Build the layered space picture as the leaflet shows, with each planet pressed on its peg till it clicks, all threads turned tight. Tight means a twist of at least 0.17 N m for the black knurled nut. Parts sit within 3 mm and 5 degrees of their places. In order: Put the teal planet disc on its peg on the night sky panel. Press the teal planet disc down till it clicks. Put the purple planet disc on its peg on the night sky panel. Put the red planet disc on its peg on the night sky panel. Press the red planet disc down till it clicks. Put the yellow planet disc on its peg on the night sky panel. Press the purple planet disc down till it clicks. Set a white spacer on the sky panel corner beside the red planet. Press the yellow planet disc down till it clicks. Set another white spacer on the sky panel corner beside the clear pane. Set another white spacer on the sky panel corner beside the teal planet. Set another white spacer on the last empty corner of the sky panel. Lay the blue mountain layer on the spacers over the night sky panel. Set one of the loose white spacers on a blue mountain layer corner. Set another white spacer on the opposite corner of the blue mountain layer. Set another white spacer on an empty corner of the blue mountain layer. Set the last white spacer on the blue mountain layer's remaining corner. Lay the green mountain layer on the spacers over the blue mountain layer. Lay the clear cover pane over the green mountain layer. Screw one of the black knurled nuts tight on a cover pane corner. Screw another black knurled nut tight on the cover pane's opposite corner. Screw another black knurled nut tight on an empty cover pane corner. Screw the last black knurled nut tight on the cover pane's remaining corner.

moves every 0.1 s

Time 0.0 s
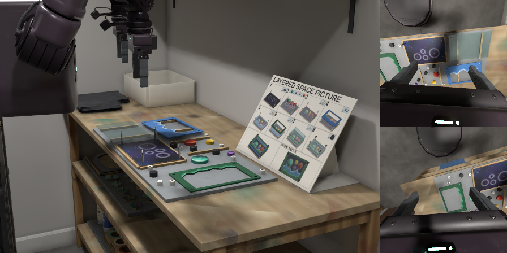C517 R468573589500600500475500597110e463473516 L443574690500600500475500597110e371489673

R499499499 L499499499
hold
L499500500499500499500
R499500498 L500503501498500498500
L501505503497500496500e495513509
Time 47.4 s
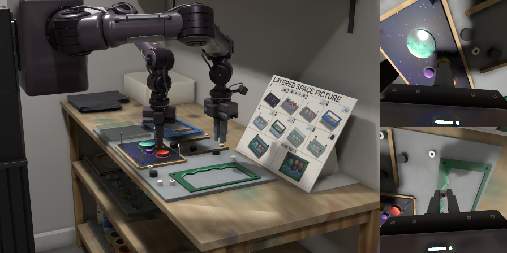C517 R525630636500600500562500422014e503533571 L475645670499600500600501496000e439540724

hold
hold
hold
L498501500
L498507500
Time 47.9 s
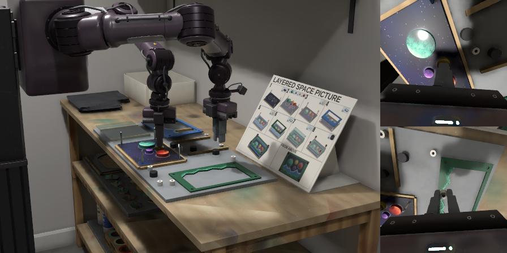C517 R524630636500600500562500422014e503533571 L475645670499600500600501496000e439541724

L499514500
L500514500
R499500500 L500516500
L499517500500500500500
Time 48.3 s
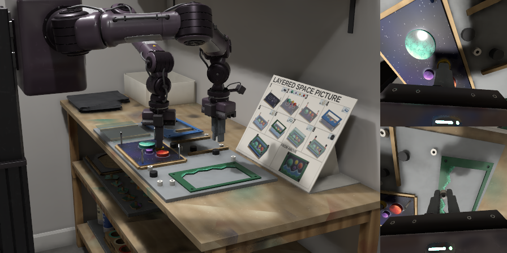C517 R523630636501600500562500422014e503533571 L475647670500600500600500496000e439542724

hold
hold
hold
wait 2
R502500500
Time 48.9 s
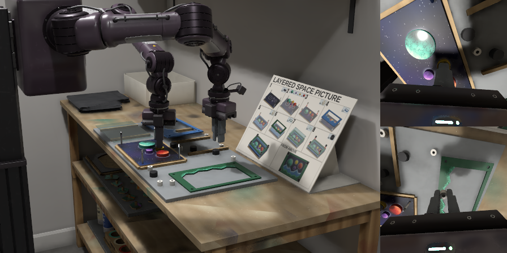C517 R524630636500600500562500422014e503533571 L475647670500600500600500496000e439542723

R503500500
hold
hold
L499507500e501499499
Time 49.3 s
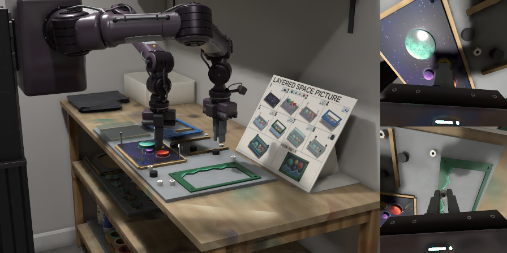C517 R524630636500600500562500422014e503534571 L475647670500600500600500496000e439542723

L500498501500501500500e501495499
L502490501500502500500
L505483502500503499526
L509475505500506499500
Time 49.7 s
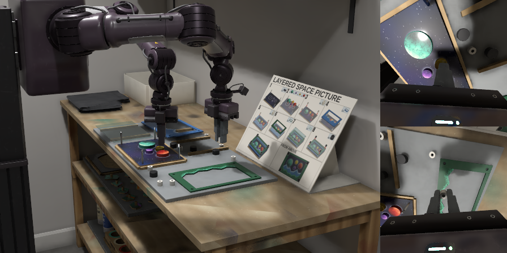C517 R525631636500600500562500422014e503533571 L477643671499600500600501493000e439539724

L515472509500509500500
L521480511500511500500
L525490512500511500500
L523497512500510500500
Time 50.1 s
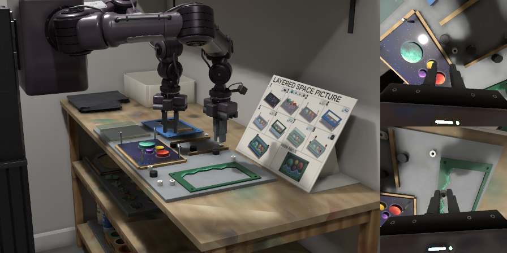C517 R525630636500600500562500422014e503533571 L486634676500600500597500478026e440533723

L519499510500510500500
L513499507500507499500
L507499504500504499500
L502500502500502500500
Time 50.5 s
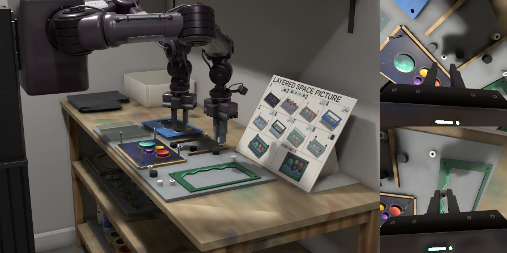C517 R525630636500600500562500422014e503533571 L492634679500600500594500467026e441532721

hold
hold
hold
L498513500
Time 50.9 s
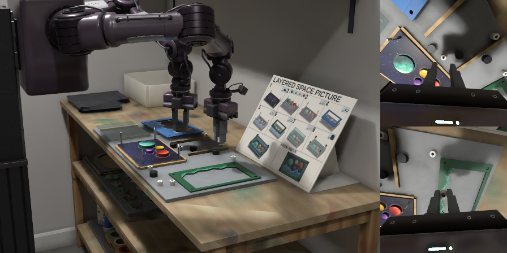C517 R525630636500600500562500422014e503533571 L493635679500600500594500466026e441532721

L498526500e505512495
L498530500
L499528500
R499499500 L498524500
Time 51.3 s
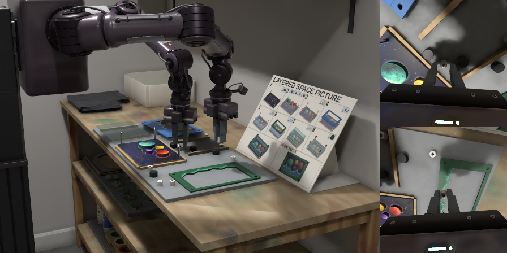C517 R525630636500600500562500422014e503533571 L492648679499600500594501466026e443538718

L498517499
L499508500
hold
hold
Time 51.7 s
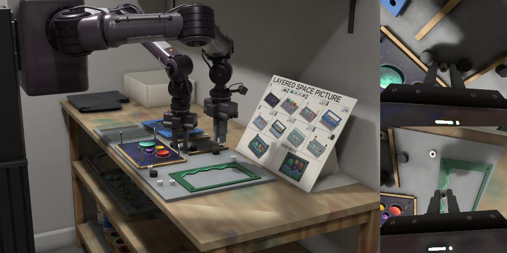C517 R525630636500600500562500422014e503533571 L492652679499600500594501466026e444542718

L498499500500500499474
hold
L499499500500500500500
hold
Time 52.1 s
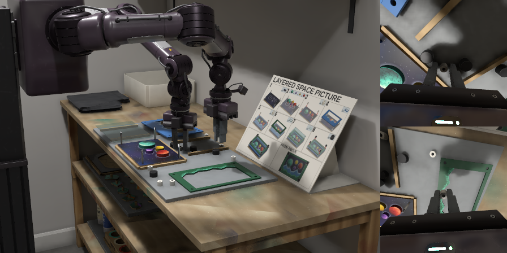C517 R525630636500600500562500422014e503533571 L492651679500600500594500466022e443541718

hold
hold
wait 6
L499498500
L498492500
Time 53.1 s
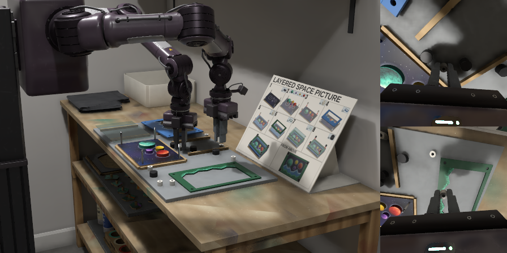C517 R525630636500600500562500422014e503533571 L492651679500600500594500466015e444541718

L497484500
L492471501
R498499500 L486460502
R495499502500501500500 L477461503
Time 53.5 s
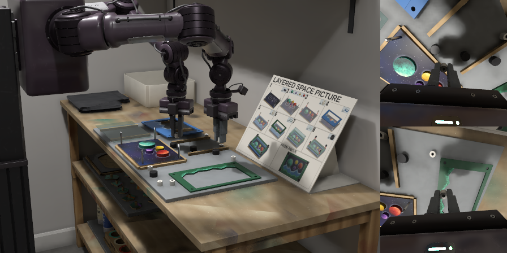C517 R525630636500600500562500422014e503533571 L488637679500600500594500466015e440534722

R490499504 L468469504e482480519
R483499506500501500500 L459482505e479486521
R476499509500502500500 L452493506e476494523
R467500513500502500500 L447498507e474499523
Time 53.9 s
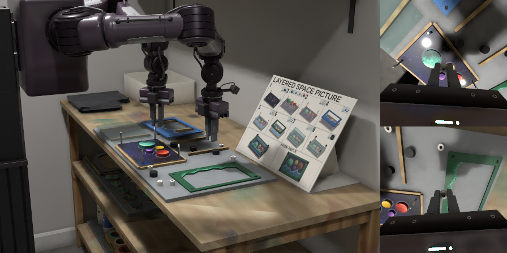C517 R516630640500600500560500420014e503534572 L470630682500600500594500466015e430528732

R461500516500502500500 L445499507500499501500e473501522
R458499518500502500500e500495519 L447500506e473501520
R459499517500502500500e499491522 L452500506e474501517
R465499514500503500500e499495519 L461500504e478501514
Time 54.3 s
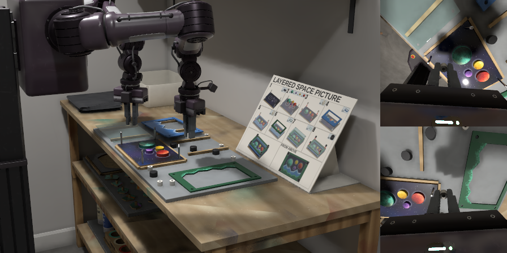C517 R499630647500600500558500418014e503532579 L448630685500600500594500467015e418528741

R473500510 L470500503e483501510
R482500506500501501500 L480500501
R490500503500501501500 L488499500
R495499501
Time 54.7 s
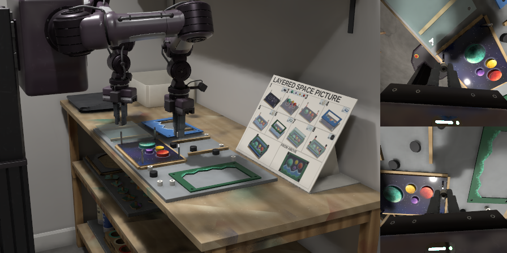C517 R492630650500600500556500417014e503532583 L440630685500600500594500467015e412529744

L498500499
L499500499
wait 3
R499500499
R498500498 L500499498
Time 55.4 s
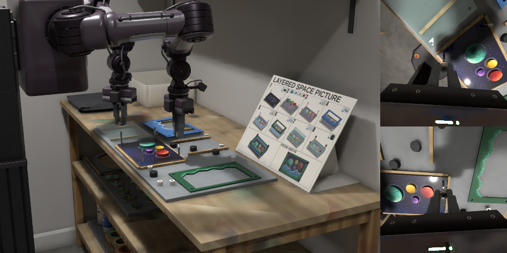C517 R492630650500600500556500417014e503532583 L440630685499600500594501467015e412529744

hold
hold
hold
R500509500 L499507501
R500517501 L499514501
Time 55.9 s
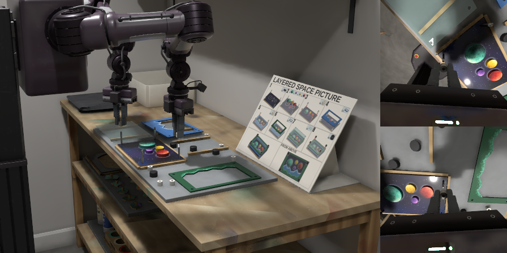C517 R491631650500600500556500417014e503533584 L440631685500600500594500467015e413529744

R500515500 L500513501
R500508499 L500508500
R499504499 L499504499500500499500
R499503499 L498503498
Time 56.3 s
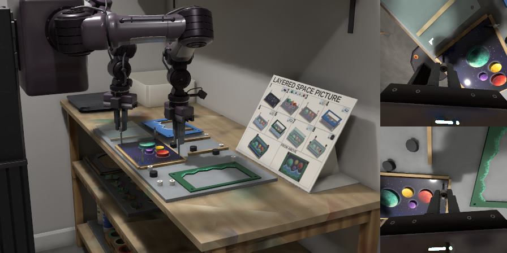C517 R492637650500600500556500417014e503536585 L440636686500600500594500467015e413532745

R499503499 L498503499
R499503499 L500503500
hold
R500500499 L500500499
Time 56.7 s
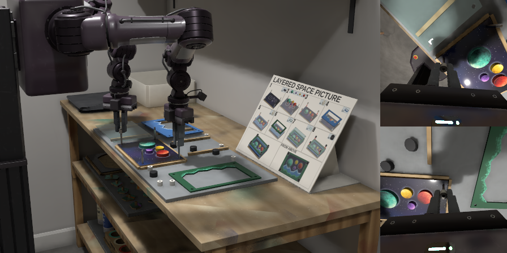C517 R492638650499600500556500417014e503537585 L440637686500600500594500467015e413533745

hold
hold
R499513499 L499513499
R499525499 L499525499
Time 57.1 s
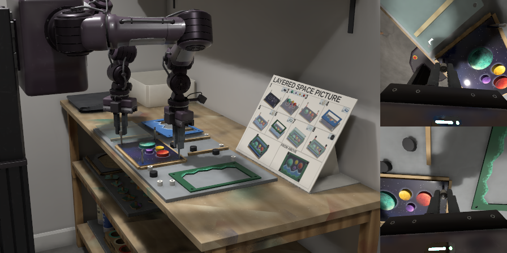C517 R492642650500600500556500417014e503538585 L440641686500600500594500467015e414534744

R499526499 L499526499e508514497
R500519500501500499512 L499519499500500500511e507509498
R499510499 L499510499
hold
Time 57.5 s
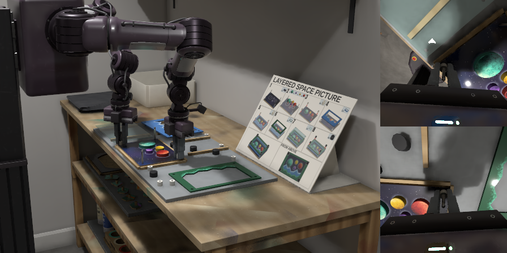C517 R492649650500600500556500417014e503543587 L440649686500600500594500467017e416539743

hold
hold
hold
R500498500 L499498499500499500497
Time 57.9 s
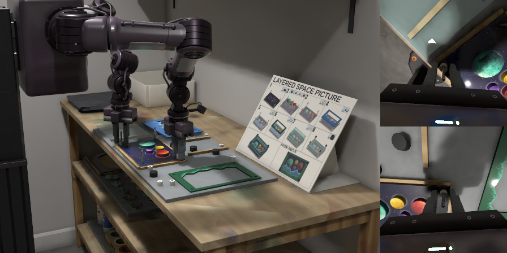C517 R492649650500600500556500417026e503543587 L440648686500600500595500467026e416539743

R499492499 L499492499
R498483498500497500500 L500484499
R494472494500488500500 L499474499
R489465490500478500500 L499469499
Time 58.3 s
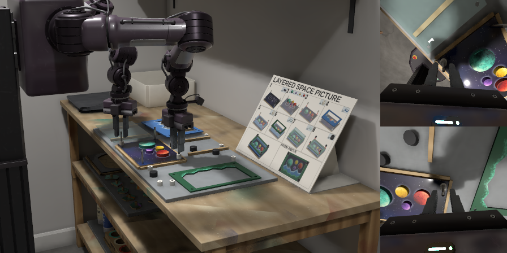C517 R490640649500600500566500425026e503539585 L440640686500600500595500468023e414535744

R482473483500466500500e500475490 L503475500500499500500
R476485477500457500500 L507486502500497500500
R471494473499454500500 L515494506500493500500
R469499471499454500500 L522498509500491500500
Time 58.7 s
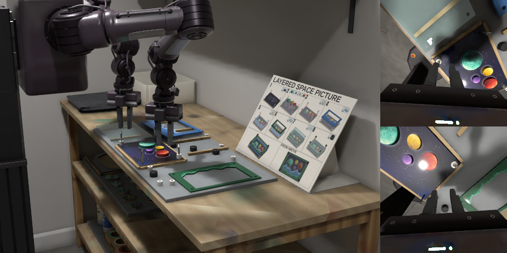C517 R479634639501600500598499480026e503530579 L445634688500600500597500475023e413531745

R472500473500454500500 L531499511500490500500
R476499478500457500500e499491493 L538500514500489500500e513497493
R484499485500468500500e498492500 L544500516500489500500
R490500491500480501500 L548499518501489500500
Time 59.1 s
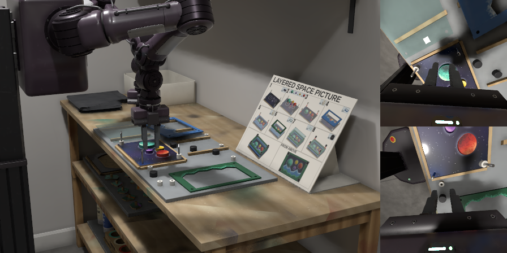C517 R470634631501600500594499535026e503526577 L463634695500600500600500491023e417530742

R495500496500490501500 L548499519501488500500
R498500498 L548499518500488500500
L548500518500489499500
L549499518500489499500e525503481
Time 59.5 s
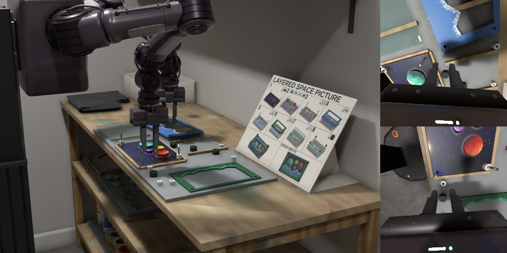C517 R470634630500600500591500541026e503526576 L485635703499600500600501509023e426532737

L548499519500489499500
L548499519501489499500
L544499517501489500500
L540499515500489500500
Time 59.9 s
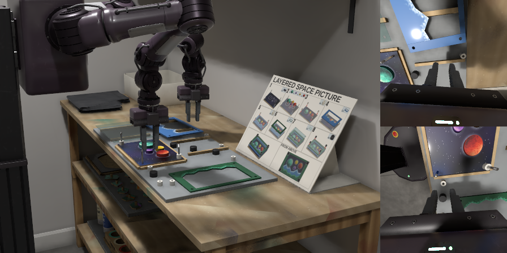C517 R470634630500600500592500540026e503526577 L506634711499600500597501526023e438535726

L533499514501489499500
L525499511501490499500
L517499507500492499500
L509499504500495499500
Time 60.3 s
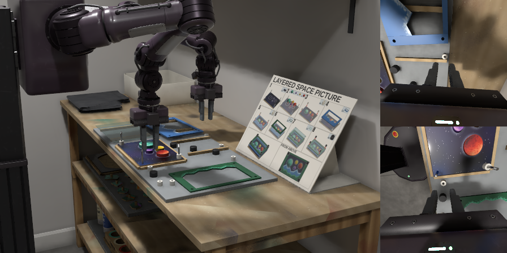C517 R470634630500600500592500540026e503526577 L517635715500600499592501539023e446539714

hold
hold
L498499500
hold
hold
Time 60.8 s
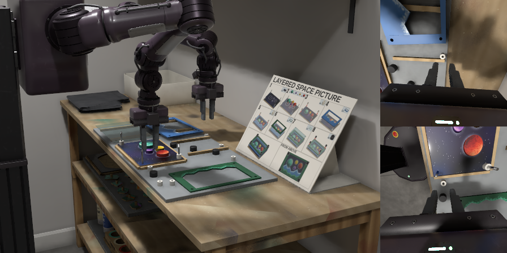C517 R470634630500600500592500540026e503526577 L517634715500600500592500540023e446540713

hold
hold
L497499500
L496499500
hold
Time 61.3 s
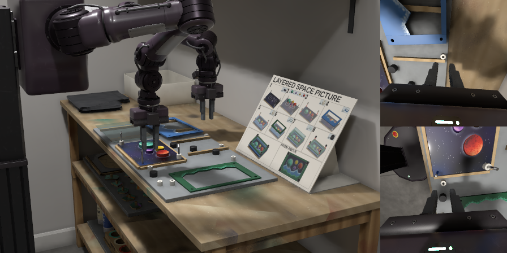C517 R470634630500600500592500540026e503526576 L517634716500600500592500540023e446540714

hold
hold
R498513500 L497512500
R498527500 L496525501
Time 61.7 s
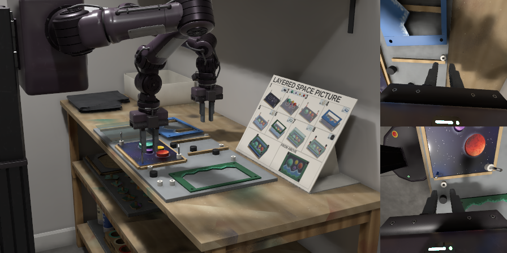C517 R469638630500600500591500540026e503527577 L516638716500600500592500540023e446541713

R499532500 L496531501
R500530500 L497529501
R499524499 L497523500
R498517499500500499474 L497515500501500500477
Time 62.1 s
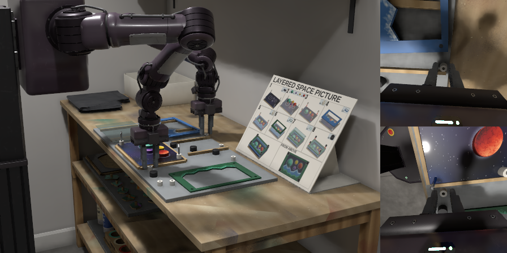C517 R470651630500600500592500540026e503536581 L516650717500600500592500540023e447549710

R499509499 L498507499
hold
hold
hold
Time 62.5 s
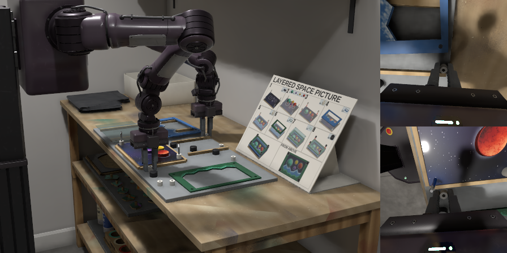C517 R469652630500600500592500540015e503538581 L516651716500600500592500539015e448551708

hold
R499499500
hold
R499498500 L497498499
R499492500 L497492499
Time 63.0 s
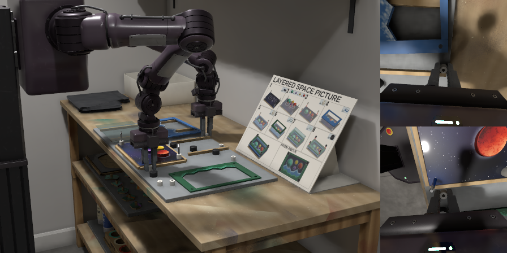C517 R469652630500600500592500540014e503538581 L516651716500600500592500539014e448551708

R498484500500501500500 L497483500
R496471502500507500500 L493470499
R494460504500514500500 L488461496e490470522
R491460506500526500500e498480498 L480461494499499500500
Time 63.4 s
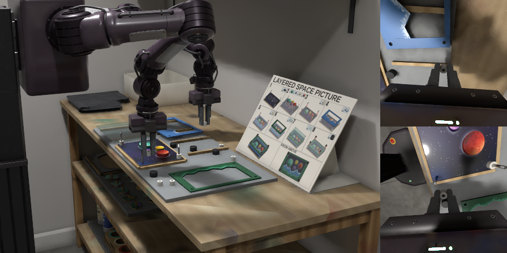C517 R468638631500600501597500525014e503532579 L513637715500600501592500540014e445541716

R489467508499537500500 L472468491
R489480510499541500500 L464481488
R489492509500540500500 L457493485
R491498507500530500500 L452499482
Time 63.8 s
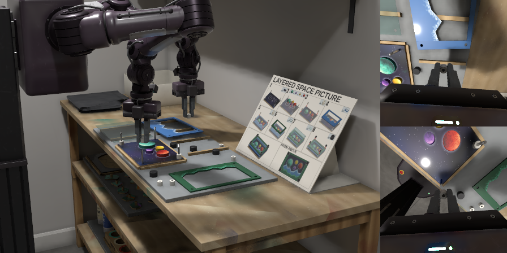C517 R464630635500600500596500472014e503529582 L500631711500600500591500540014e433534730

R494500505500519500500 L448499480
R496500503500509500500 L449499481e475497519
R498499500500503500500 L454499483
L463500485
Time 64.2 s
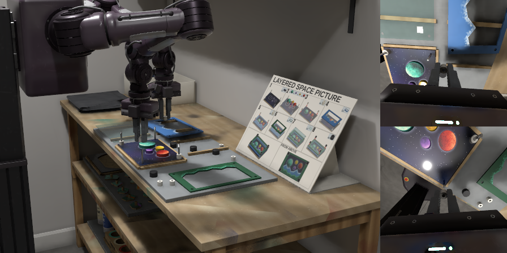C517 R462630636500600500589500455014e503531584 L476630702501600500591500540014e421533740

L471500488
L480500492
L488500495
hold
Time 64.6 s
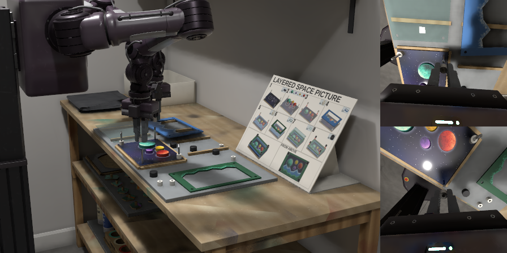C517 R462630636500600500590500456014e503531584 L469631700500600500592500540014e416533743

L498499499
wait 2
R499500499
Re500497500
L500500499
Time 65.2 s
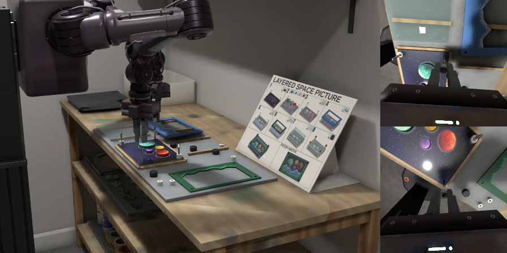C517 R462630636500600500590500456014e503531584 L469630700500600500592500540014e416533743

L501500499
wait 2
L499499499
hold
R500504499 L499503499
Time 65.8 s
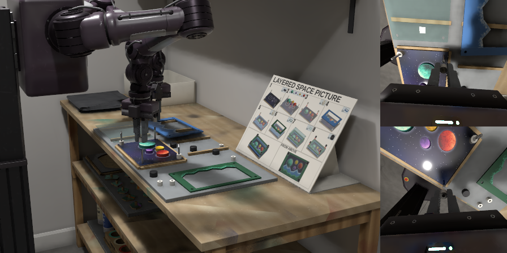C517 R462631636500600500590500456014e503530584 L469631700500600500592500540014e417533743

R500513500 L498510500
R500516501 L498513501
R500511500 L500509501
R500506499 L499506499
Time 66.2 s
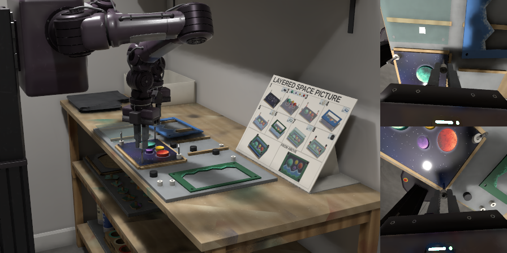C517 R463636637500600499590500456014e503534585 L469635700500600500592500540014e417536743

R499504499 L499504499
R499503499501500500500 L499503499
R499503499 L499503499
R499503499
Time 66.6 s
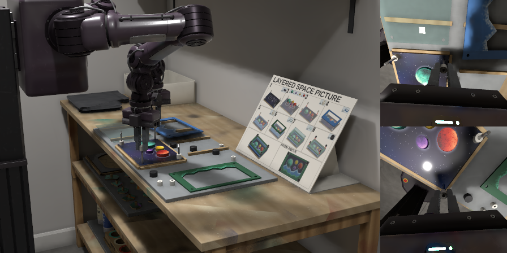C517 R463638637500600500590500456014e503535585 L469637700500600500592500540014e417537743

hold
hold
hold
R499513499 L499513499
